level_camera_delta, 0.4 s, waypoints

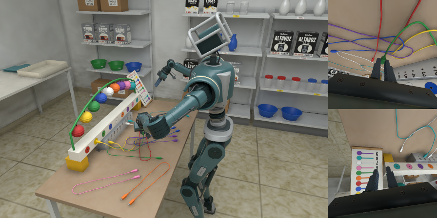R -65 687 1756, -56 83 -4, 7 0 -100, 22. L -139 808 1239, -11 82 56, -98 0 -18, 11. Base. Camera 890, 0 46 89, 100 1 0

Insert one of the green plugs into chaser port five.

R500500500 L465496537500431501489 B500500500
